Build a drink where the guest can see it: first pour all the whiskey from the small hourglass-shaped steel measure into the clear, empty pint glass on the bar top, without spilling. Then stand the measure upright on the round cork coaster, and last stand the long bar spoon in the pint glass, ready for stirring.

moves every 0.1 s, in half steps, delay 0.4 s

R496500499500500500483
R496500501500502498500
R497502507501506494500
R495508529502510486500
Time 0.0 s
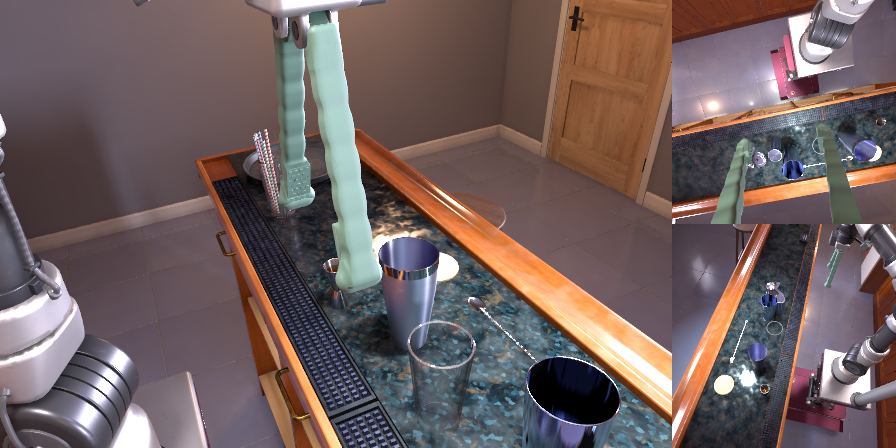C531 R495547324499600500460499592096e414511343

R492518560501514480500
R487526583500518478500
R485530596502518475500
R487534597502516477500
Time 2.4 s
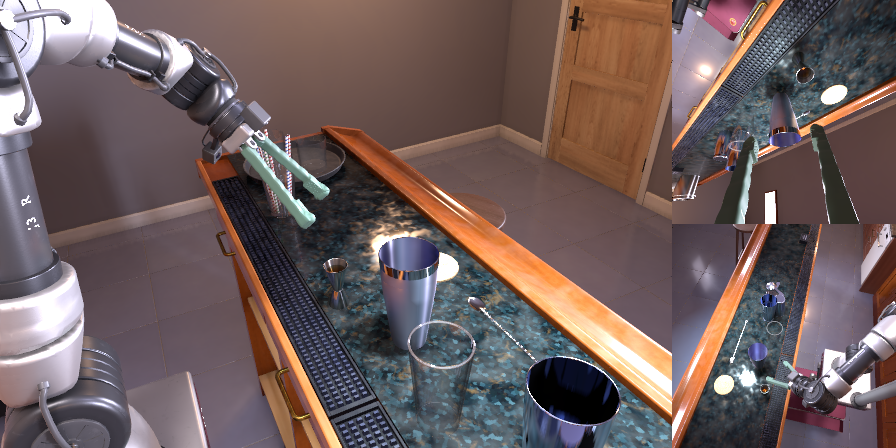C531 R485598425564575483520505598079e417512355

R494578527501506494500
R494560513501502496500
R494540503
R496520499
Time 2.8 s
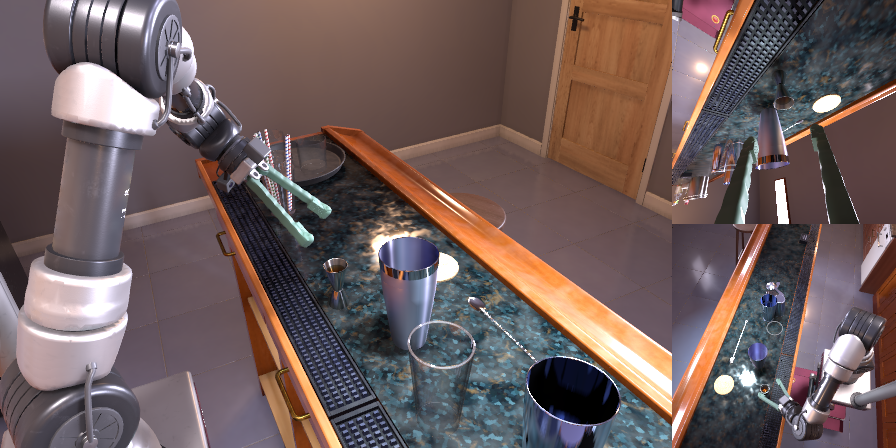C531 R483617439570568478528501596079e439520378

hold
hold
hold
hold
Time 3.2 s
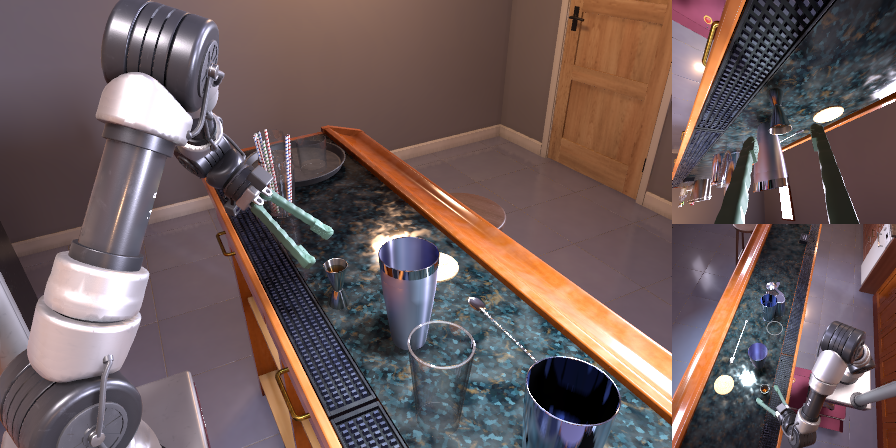C531 R483628441572566477530500595079e445528391

hold
R494498499
hold
R494498499
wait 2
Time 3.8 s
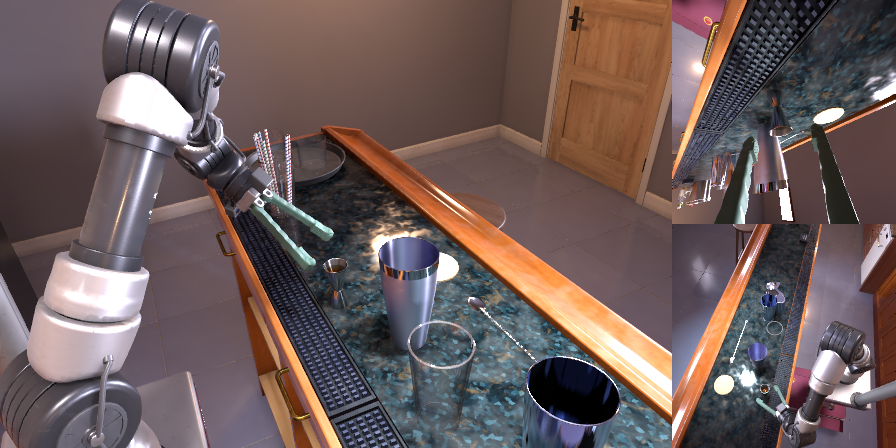C531 R483629441572566477530500595079e445528391

R497508496
R501522492
R511538490e542530520
R518550487e550538522
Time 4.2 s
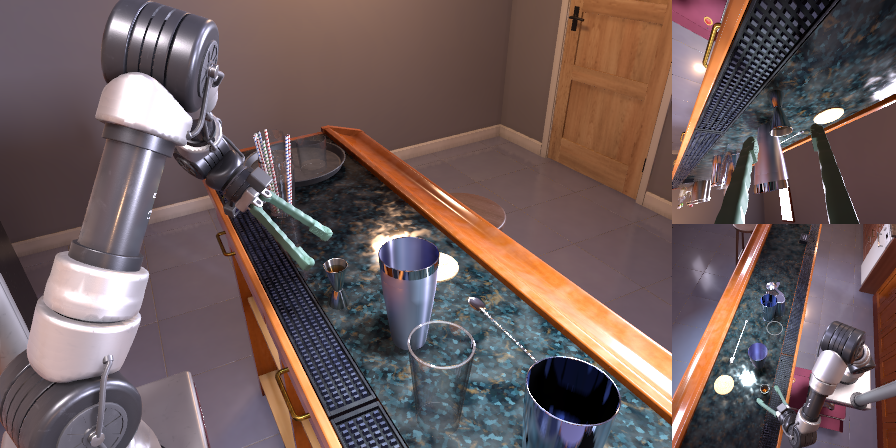C531 R482629441572566478530500595079e445528391

R524556486
R526554488
R521546491500502502500
R515538492
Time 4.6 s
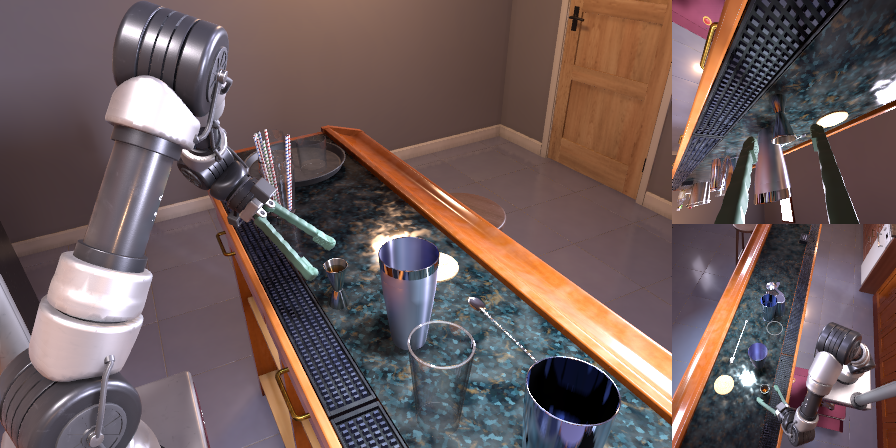C531 R484635440572566478530500595079e447530393

R511526494
R503516495
R500504498
hold
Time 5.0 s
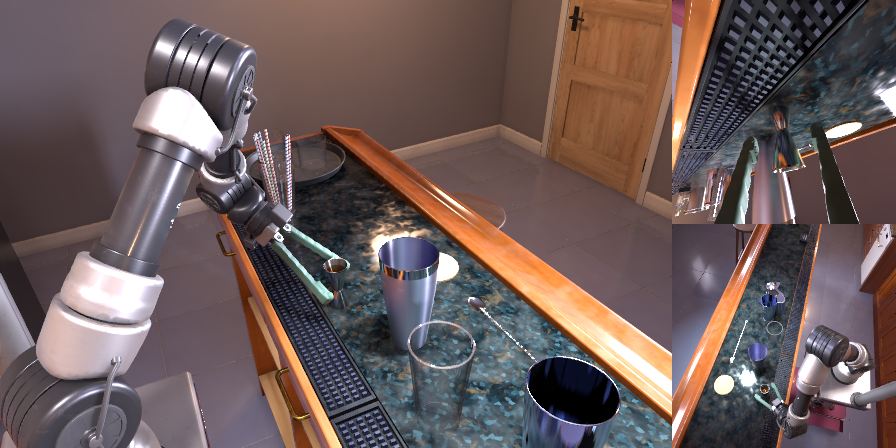C531 R490646438571566477531500595079e453536397

hold
hold
R496498501500500500460
R496498501500500500460
R496500499500500500460
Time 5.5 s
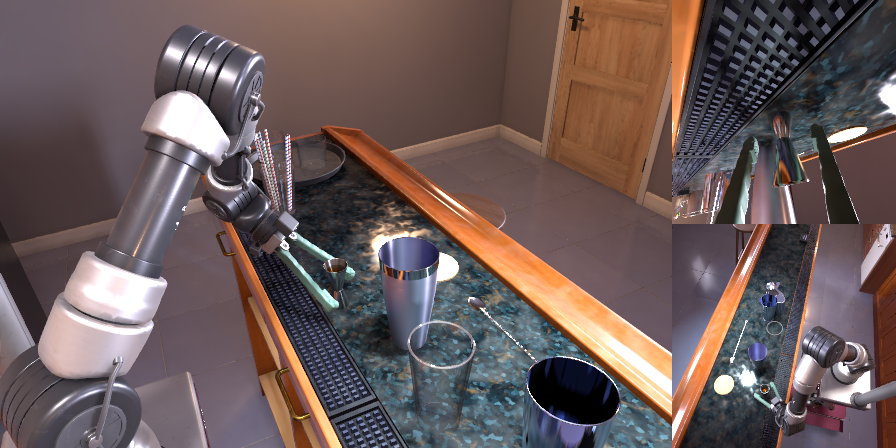C531 R491649437571567477531500595079e455538398

R496500499500500500460
R496498499500500500461
hold
hold
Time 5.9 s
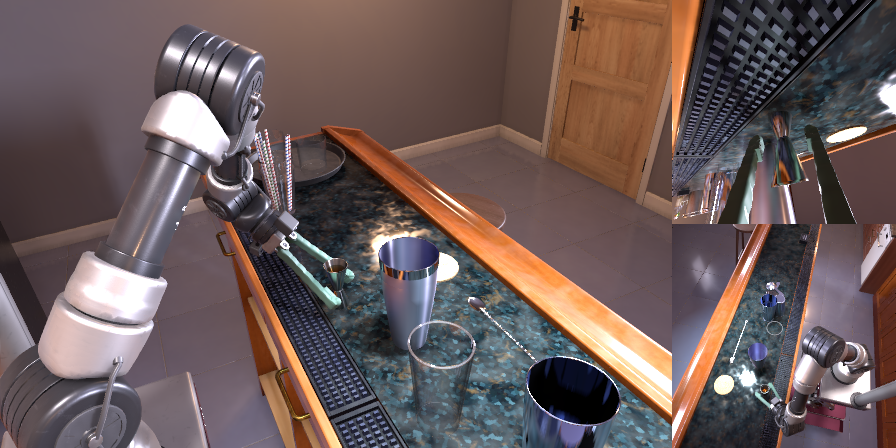C531 R491649437571567477531500595050e455538398

hold
R496494499
R493486497
R487472494
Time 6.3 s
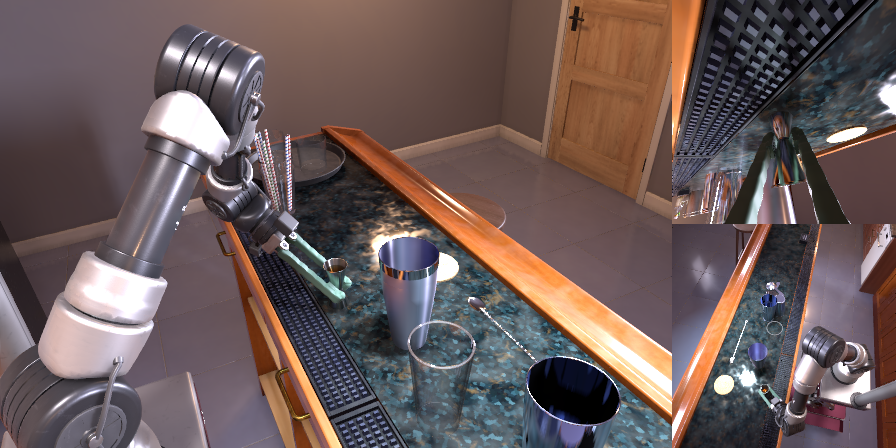C531 R491649437571567477531500595022e455538398

R480456489
R474438480
R471420472e484464452
R472412464500504500500e481462446
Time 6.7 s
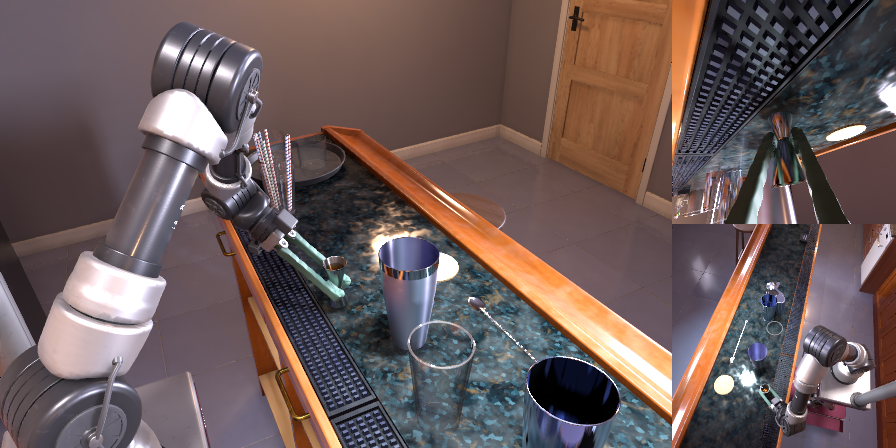C531 R491647437571567477531500595021e454537398

R475408457500508498500
R478414449498510498500
R482416440498512500500
R493420430500516500500
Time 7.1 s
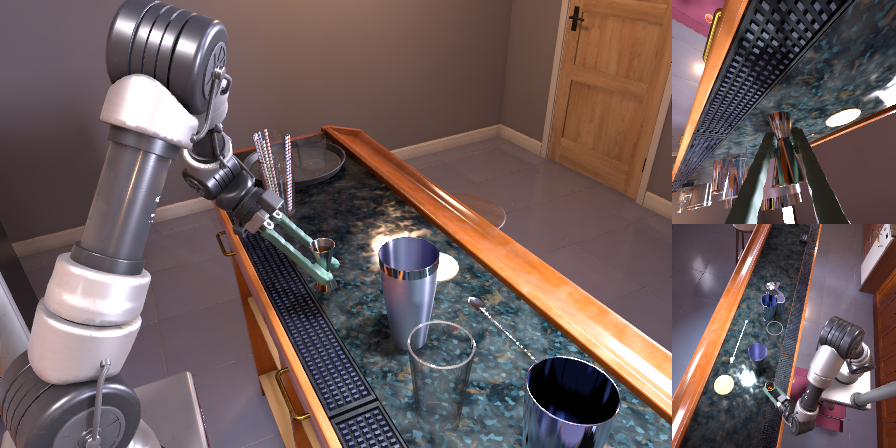C531 R486633432571567477531500595021e448528389

R501428421500520498500
R513440417498522498500
R526450413498522498500
R541464412498524498500
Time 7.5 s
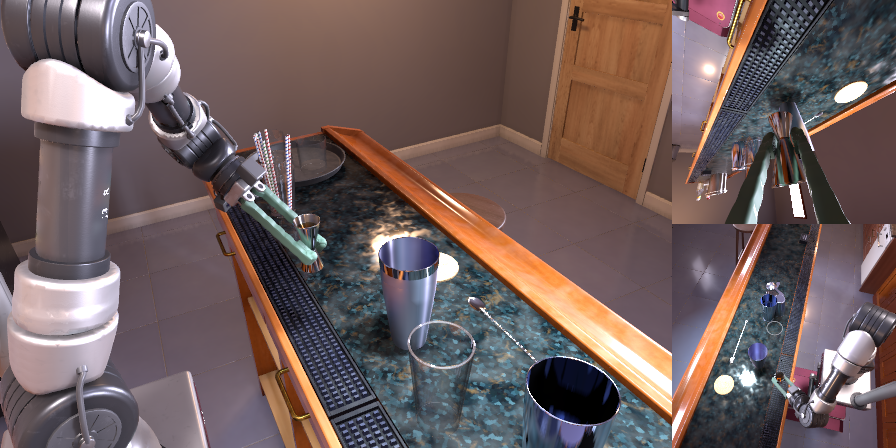C531 R483614420569566472538500593021e435517372

R553478414497524496500
R566492422497524496500
R574502433498522498500
R580510446498518498500
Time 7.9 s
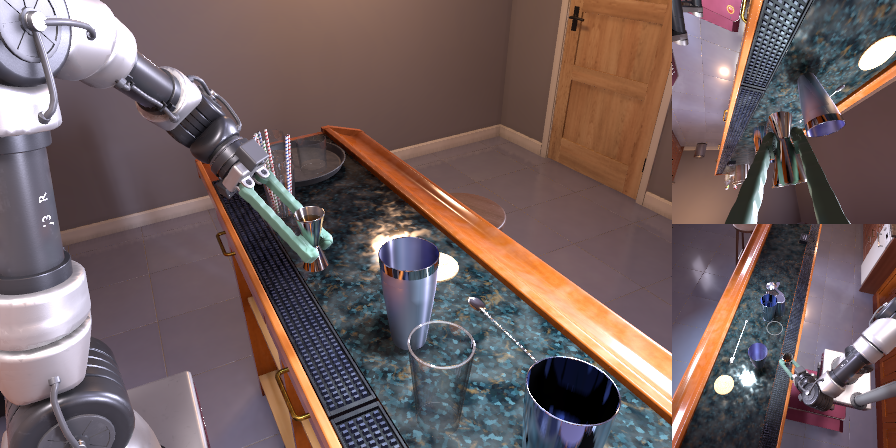C531 R487603402564566461552500585021e421512358

R581516463500514498500
R573516478500510498500
R563514490500508498500
R546512495
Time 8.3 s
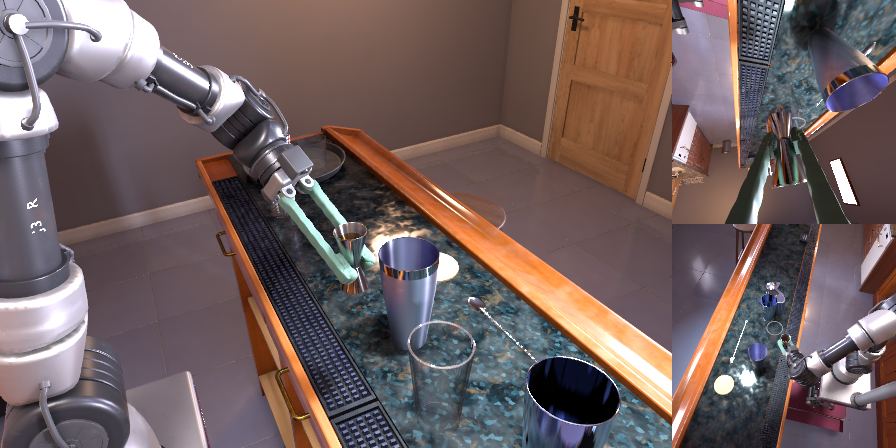C531 R502602386556565449566501575021e422512356

R528508497500502498500e572524519
R512502500
hold
hold
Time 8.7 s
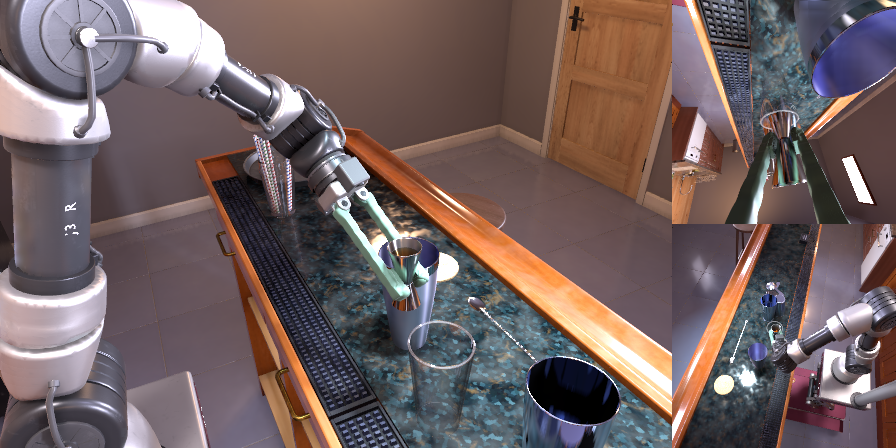C531 R518606382552565444572501569021e434514359

R496496501
hold
hold
hold
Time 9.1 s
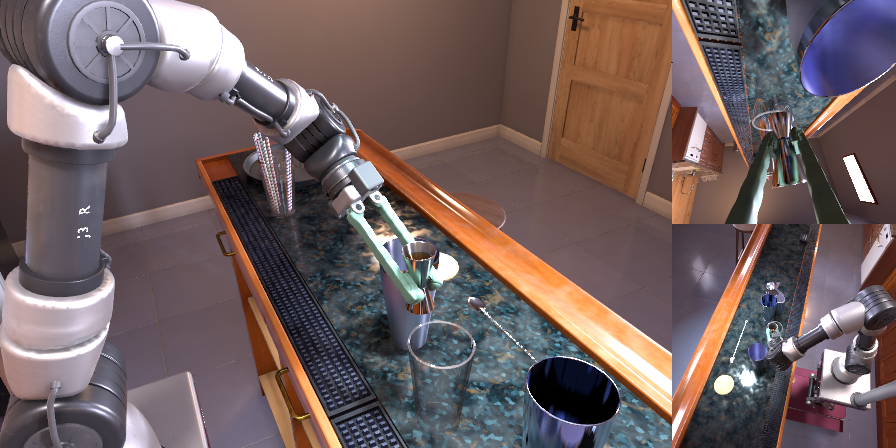C531 R521607382552564444573501569021e439516360

hold
hold
R496498499506498501500
R494500499513494504500
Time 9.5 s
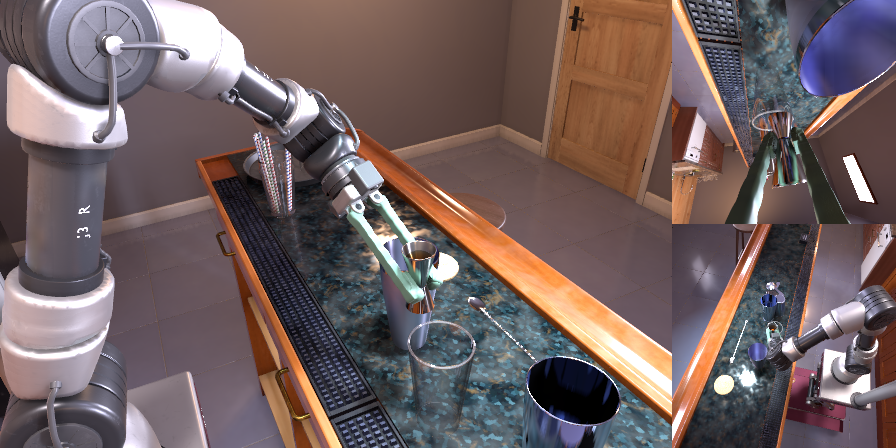C531 R521607382553564444573501569021e439516360

R492504499520488509500
R489508498524486512500
R489510498529484516500
R490512500531484515500
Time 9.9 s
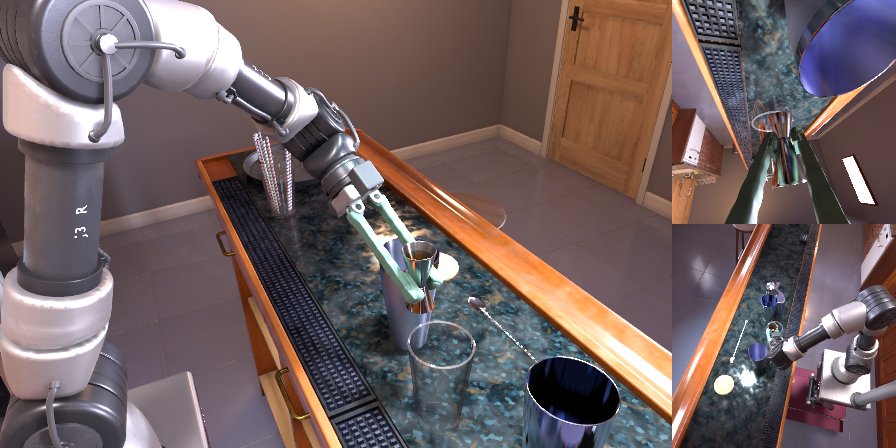C531 R521607383553566446572499570021e438515359

R488514502529484516500
R486516502525486516500
R488514502523486517500
R488510500521486515500
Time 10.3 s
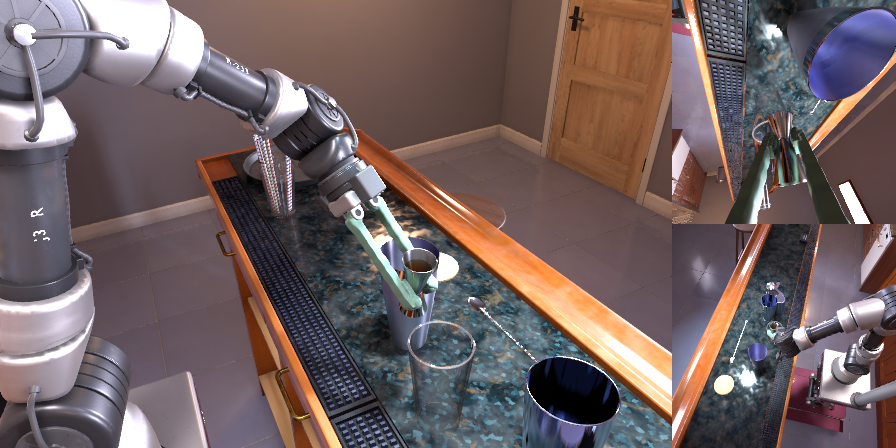C531 R519610383550579466565492576021e428513353

R486508500521488515500
R486508500519488515500
R488508498519488515500
R488506498519488515500
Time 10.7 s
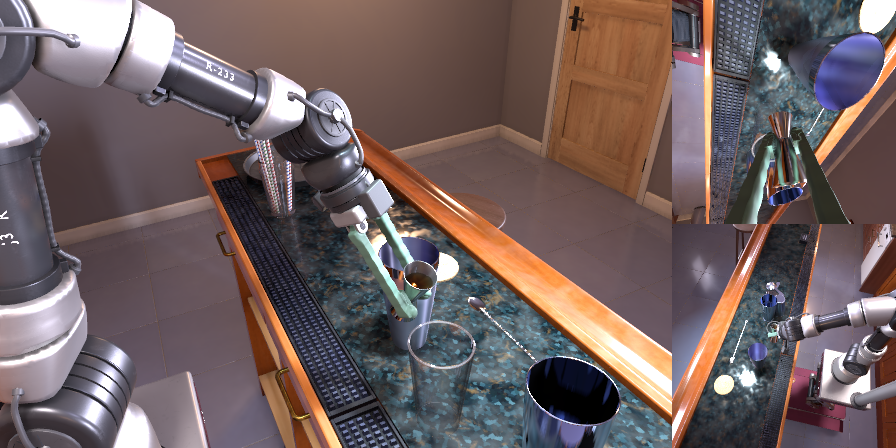C531 R517614383542589486558485580021e420512350

R486506498517488518500
R486506498517488518500
R488506498517488516500
R487504496517488518500
